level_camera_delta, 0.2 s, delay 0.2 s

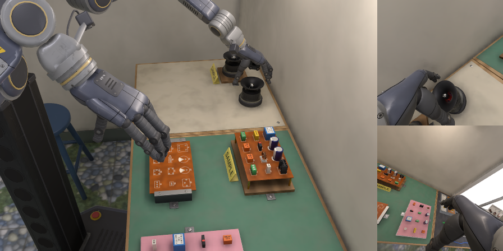R -105 400 452, 0 100 0, 98 0 -21, 96, tips 15 -12 123, 21 106 124, 4 106 125, -13 107 122, -28 104 102. L 212 685 1089, 0 100 0, -100 0 -4, 96, tips 15 11 123, 23 -107 124, 6 -105 125, -10 -40 61, -22 -40 55. Base. Camera 777, -1 63 77, 100 2 0

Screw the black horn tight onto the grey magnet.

R500500500500500500500 L502489499500499500500t500501500i500502501m500499500r500500503l501501503 B500500500
